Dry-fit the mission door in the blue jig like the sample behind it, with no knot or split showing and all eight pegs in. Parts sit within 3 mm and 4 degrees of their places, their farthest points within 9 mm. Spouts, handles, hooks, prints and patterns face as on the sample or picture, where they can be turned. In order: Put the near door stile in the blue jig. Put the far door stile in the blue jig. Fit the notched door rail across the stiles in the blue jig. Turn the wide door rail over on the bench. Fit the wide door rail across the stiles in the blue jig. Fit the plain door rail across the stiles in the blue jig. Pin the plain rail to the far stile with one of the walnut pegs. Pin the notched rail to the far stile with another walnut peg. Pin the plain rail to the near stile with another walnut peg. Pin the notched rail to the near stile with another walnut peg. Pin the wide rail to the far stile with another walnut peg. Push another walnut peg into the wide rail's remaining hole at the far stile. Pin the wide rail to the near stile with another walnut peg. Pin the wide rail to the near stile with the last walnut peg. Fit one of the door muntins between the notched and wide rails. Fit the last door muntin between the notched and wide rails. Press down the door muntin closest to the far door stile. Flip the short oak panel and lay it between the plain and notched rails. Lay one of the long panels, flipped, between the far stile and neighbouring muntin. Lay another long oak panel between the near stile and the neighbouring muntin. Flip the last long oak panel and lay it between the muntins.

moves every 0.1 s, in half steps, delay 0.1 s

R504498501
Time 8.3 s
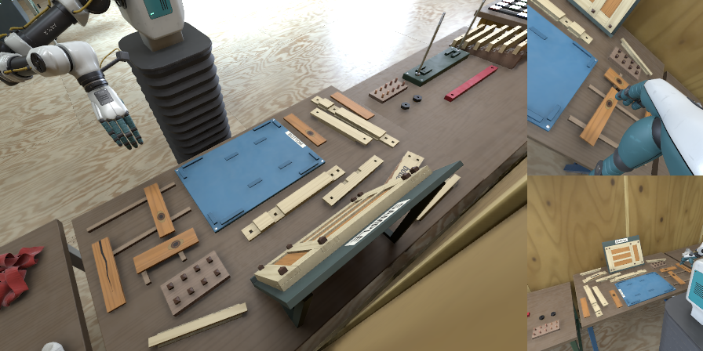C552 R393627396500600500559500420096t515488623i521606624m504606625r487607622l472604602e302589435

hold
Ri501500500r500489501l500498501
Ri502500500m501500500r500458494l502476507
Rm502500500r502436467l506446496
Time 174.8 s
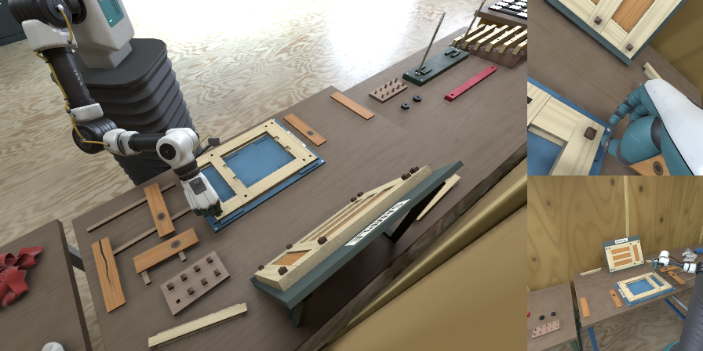C552 R452667347500600500557500417008t515531624i516562625m507544567r490542559l478540554e364630397

R445496394500498500500i499501500m499500505l500500503
R442496389m499500505l500500502
R442494389r500500502
R442494389m500500502l500500501
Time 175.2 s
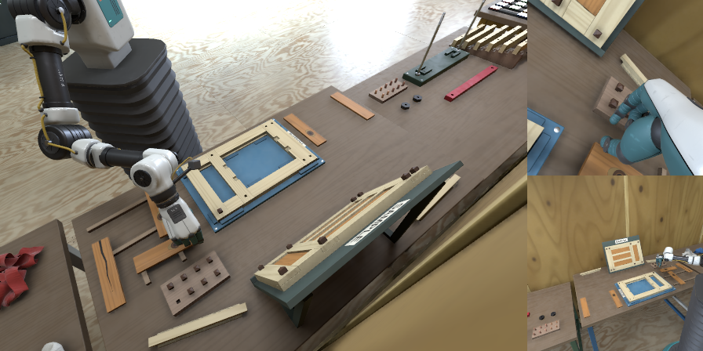C552 R442667325500600500557500418009t515530625i515564625m506543573r490540565l478540558e354620382

R444496392l501500501
R448496401r500500501
R455496416500498500500
R466498439l500499501
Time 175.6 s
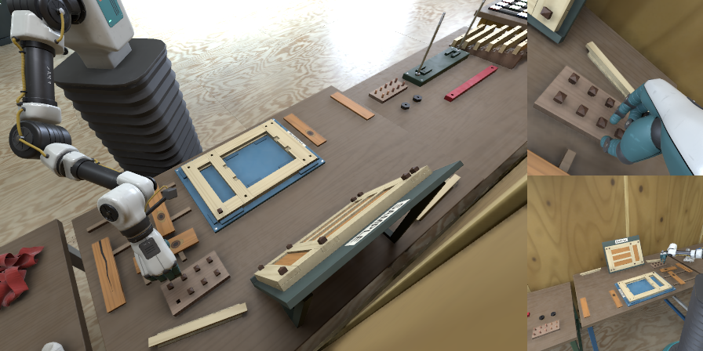C552 R431667304500600501557500418009t515530625i515564625m506543574r490540566l479540559e350609371

R481506467
R492506488
hold
R498498502498500502500
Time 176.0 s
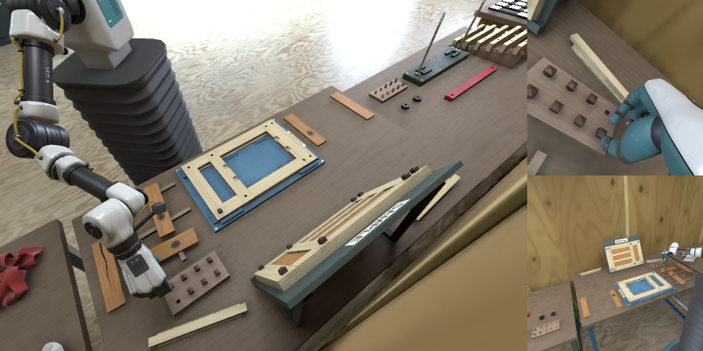C552 R427668297500600501558500419009t515530625i515564625m506543574r490540566l479539559e352606369

hold
hold
R500506502
R500516502
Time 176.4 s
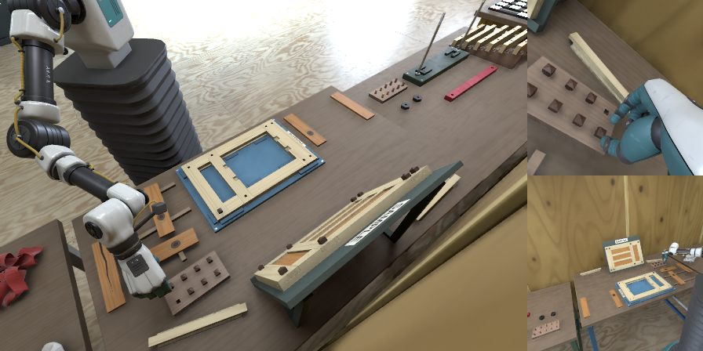C552 R427669297500600500558500419009t515530625i515564625m506543574r490540566l479539559e352607370

R502524502500502500500
R502524502
R501522504
R499516504
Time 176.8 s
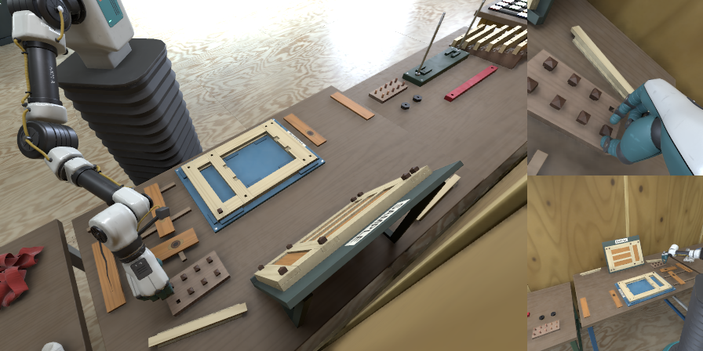C552 R428674297500600500557500418009t515530625i515564625m506543574r490540566l479539559e355610372

R497508503
hold
hold
Rt500506500i501495500
hold
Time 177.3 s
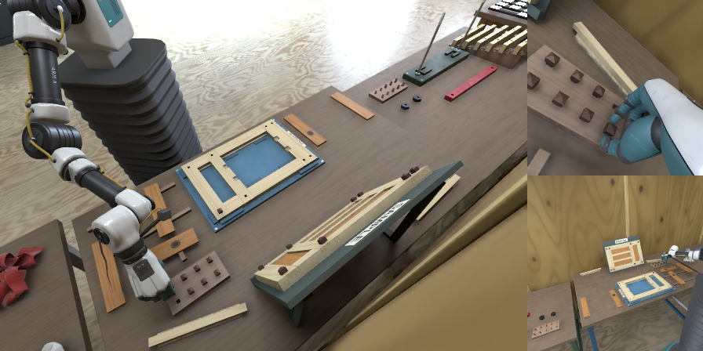C552 R427675297500600500557500418009t515530625i515564625m506543574r490540566l479539559e356611373

Rt500506500i501495500
Ri500497500
Rt500505498i500495498m500500499r500500499
Rt500510496i501490496m500500497r500500497l501501498
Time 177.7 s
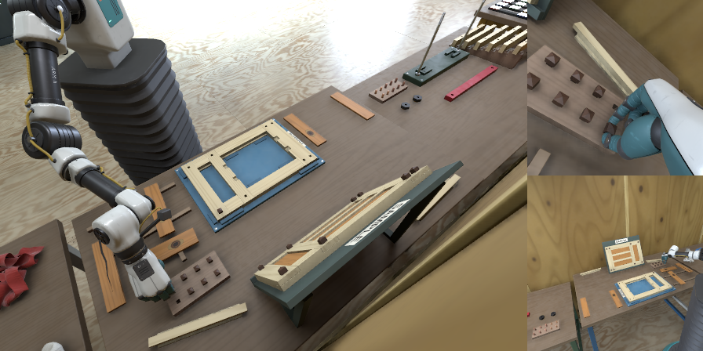C552 R427675297500600500557500418003t515534625i516560626m506543574r490540566l479539559e356611373

Rt501513495i502487495
R502488502m500500497r500500497l501501497
R502480502m500500497r500500497
R500472502m500500497r500500497l500500498
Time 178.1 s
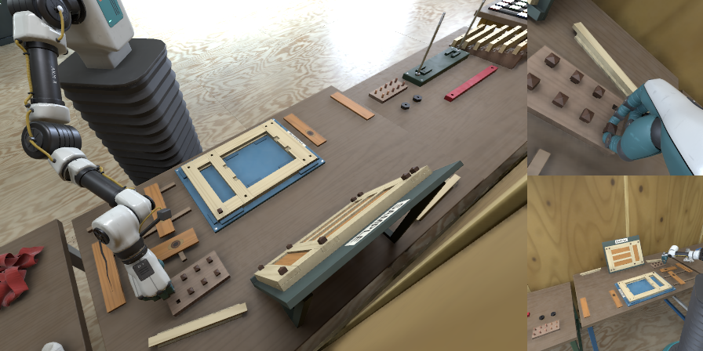C552 R428674297500600500557500418001t515535624i516559625m506544571r490540563l479540557e356610372

R497466503m500500497r500500497l500500498
R501454506
R509446516m500500497r500500497l500501498
R523456538
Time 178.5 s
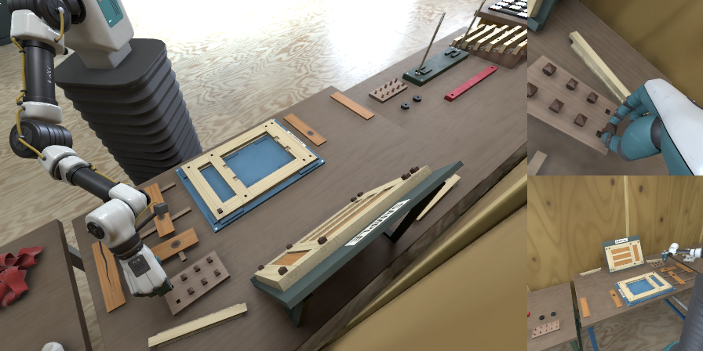C552 R428666298500600500557500418001t515535624i516559625m506544568r490540560l479540554e351606369

R540472562498500500500m500500497r500501497l500501498
R559488587498500498500
R572494604m500500497l500501498
R578496613498498498500m500501498r499501499
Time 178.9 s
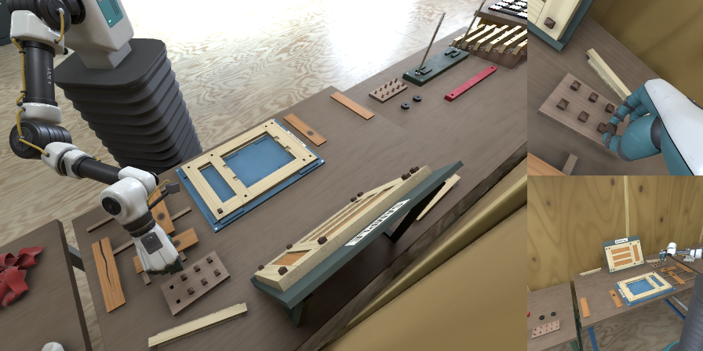C552 R436663310501600499557499418001t515535624i516559625m506544565r490541557l478541552e351609371

R579496617
R577498615
R577498617498500500500m500501499r500502499
R577498615
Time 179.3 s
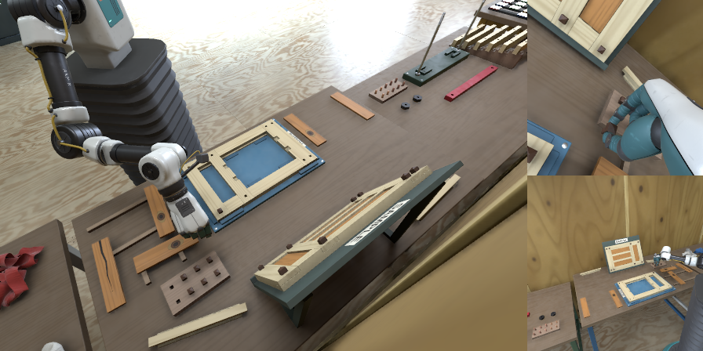C552 R451663333502600498558498418002t515535624i516559625m506545563r490541556l478542551e361622384

R577498615498500498500
R574496612498500498500
R569498607
R560500591498500500500
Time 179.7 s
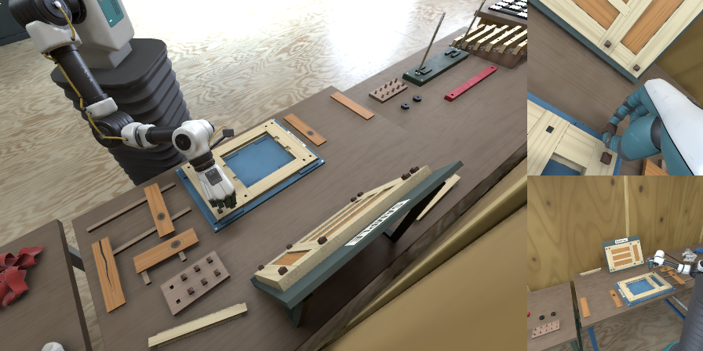C552 R466663355503600497558496418002t515535624i516559625m507546562r490543556l478542551e375631404

R546504571
R526514542498498498500
R510522519
R500518502
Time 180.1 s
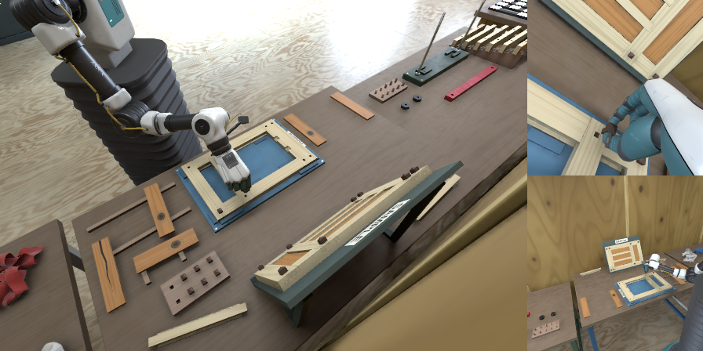C552 R474665367503600496558495419002t515535624i516559625m507546562r490543556l478542551e385632418

hold
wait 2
R499496504
hold
hold
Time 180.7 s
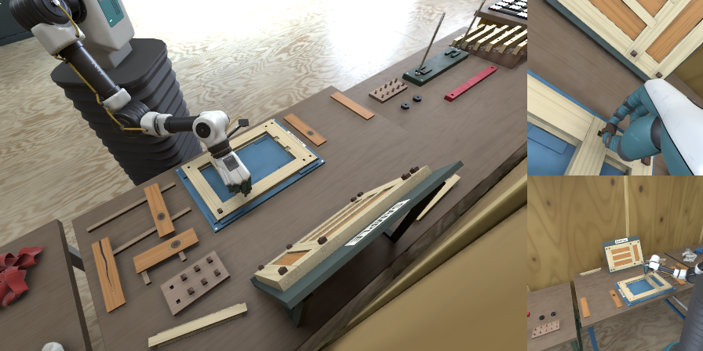C552 R475667367504600496558494419002t515535624i516559625m507546562r490543556l478542551e384632418

R497496503
hold
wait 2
R500504500500504500500
R500512500
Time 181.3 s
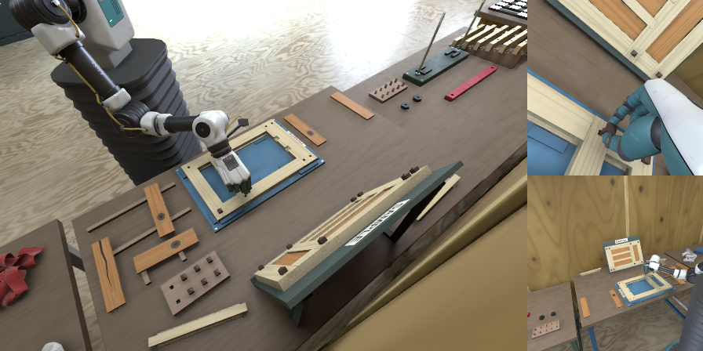C552 R474667367504600496558494419002t515535624i516559625m507546562r490543556l478542551e384633418

R500514500500504500500
R498512502
R498510502
R497510503
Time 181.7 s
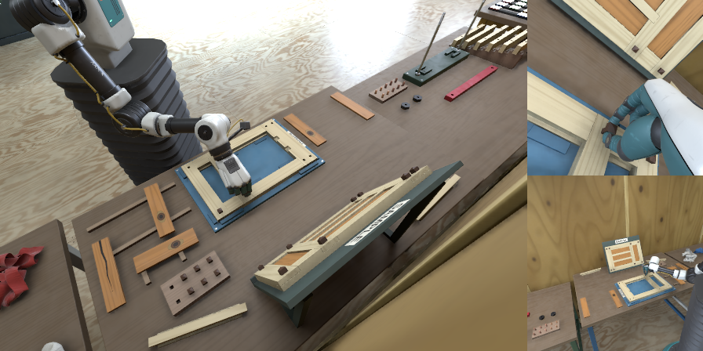C552 R474670367503600496556495418002t515536624i516559625m507546562r490543556l478542551e384633419

hold
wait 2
R497500503t501506498i501494498
R497496503t500501500i500500501
R499488504t500498500i500502500
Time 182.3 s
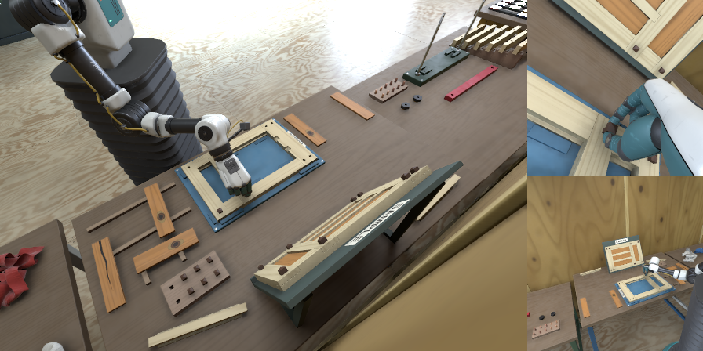C552 R474671367504600495556494418002t515535624i516559625m507546562r490543556l478542551e384633419

R500480502t500497500i500502500
R500474502i500501499
R500474502
R500482502t500498500m500499503r500498502l500499502
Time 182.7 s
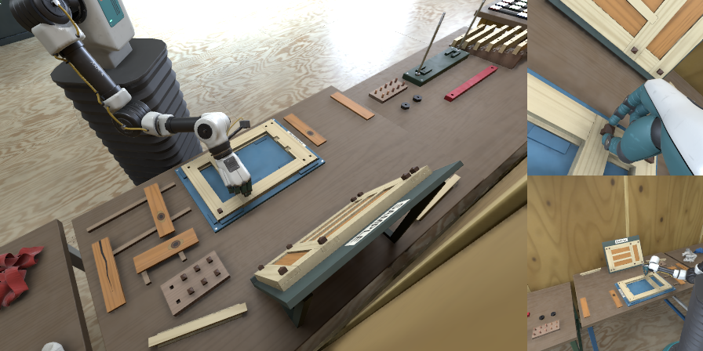C552 R474668367503600496556495418006t515533624i516562625m507546562r490543556l478542551e385632419

Rm500500504r500499504l501498503
Ri500501500m500499505r500497505l501498506
Rm500499507r500499506l500499504
Rt500499500m500499506
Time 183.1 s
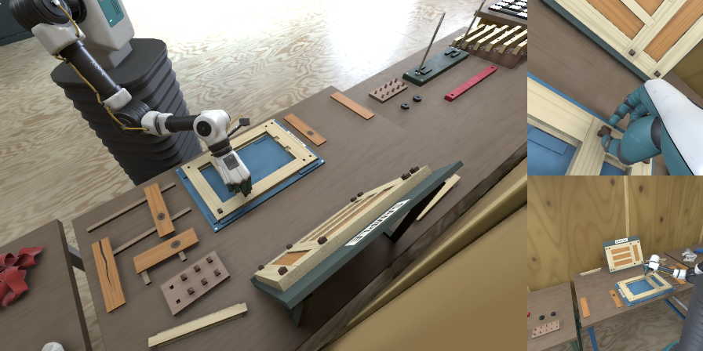C552 R475667367503600496556495418008t515531624i516563625m507545566r490541559l479540554e385632419

Rt500504500i500497500m500499506r500500505l500499503
hold
hold
Rt500504500i500496500
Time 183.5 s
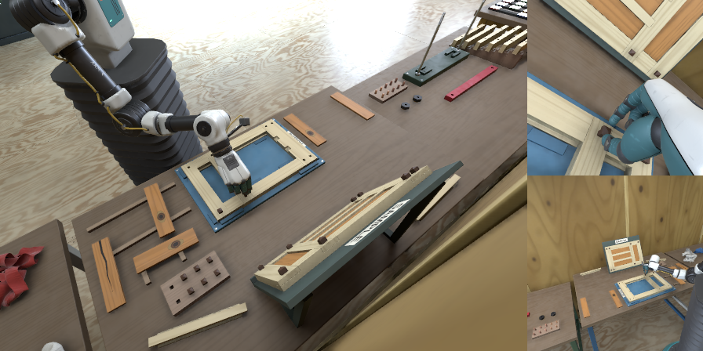C552 R475667367503600496556495418003t515534624i516561625m507543574r490540566l478539559e385632419

hold
Rt500503500i500496500
Rt500503500i501496500
Rt500503500i501496500
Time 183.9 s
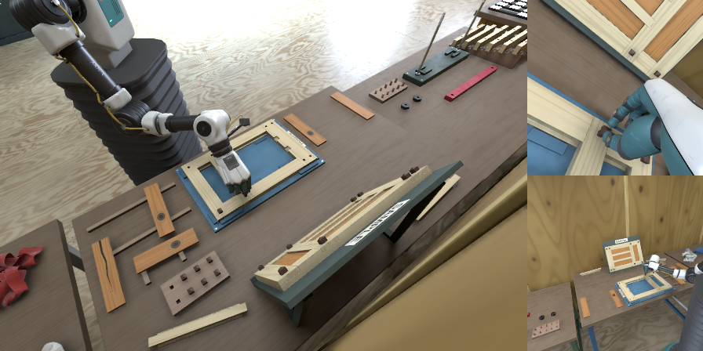C552 R475667367503600496556495418000t515537624i516558625m507543574r490540566l478539559e385632419

Rt500503500i501496500
Rt500504500i500496500
Rt500502500
R498498502t500507498i501493498r500500499
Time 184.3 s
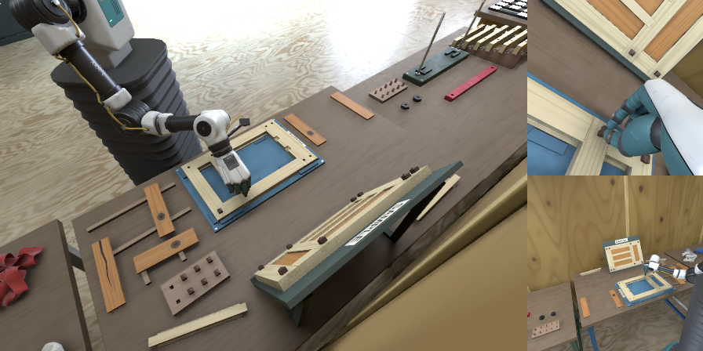C552 R475667367503600496556495418000t515540624i517553626m507543574r490540566l478539559e385632419

R498502502t501517494i503483493m500500497r500500497l501501498
R498506500t502520492i504481491l501501497
R498510500t501510496i502490496m500500497r500500497
R498512500t502515494i503485494m500500497r500500497l501501498
